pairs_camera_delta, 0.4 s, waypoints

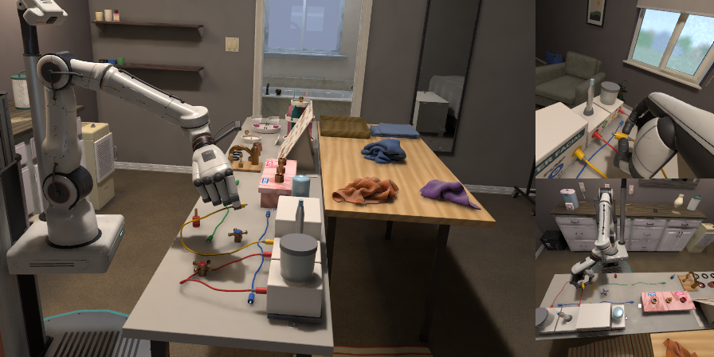R -84 85 1267, 34 92 21, 14 17 -98, 0, tips 26 51 154, 27 80 156, 9 64 89, -14 61 80, -31 59 73. Base. Camera 672, 4 -94 -34

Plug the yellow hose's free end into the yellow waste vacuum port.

position x=+0 y=+65 z=-81 rotation rx=-3.5 ry=+8.8 rz=+3.0 grip=+1 thumb thumb_x=+1 thumb_y=+15 thumb_z=-7 index index_x=+2 index_y=-14 index_z=-7 middle middle_x=+0 middle_y=-1 middle_z=+1 ring ring_x=-1 ring_y=+0 ring_z=+0 little little_x=+1 little_y=+0 little_z=+0 | base forward=+0 left=+0 turn_left=+0.0
